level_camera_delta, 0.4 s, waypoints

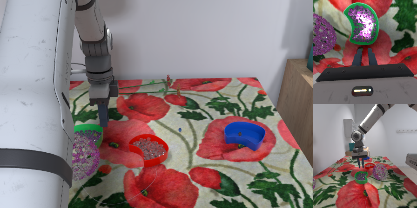R -148 523 741, 1 100 -10, -3 10 99, 17. Camera 590, 0 54 84, 100 1 0

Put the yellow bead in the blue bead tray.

R475508500500500500500
